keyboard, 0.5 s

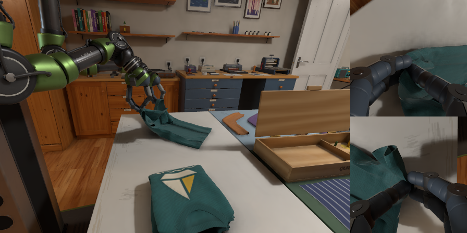R -133 223 644, 3 100 0, -100 3 -9, 0, tips 0 -6 143, 12 7 145, -12 7 145. L -74 267 874, 37 91 -19, 81 -42 -42, 0, tips 0 5 142, 12 -5 144, -12 -12 146. Base. Camera 362, 1 37 93, 100 -3 0

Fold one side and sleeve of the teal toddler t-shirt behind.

R> a34 f30 s5 e3 l4 L> a11 f18 w8 k1 e1 l2
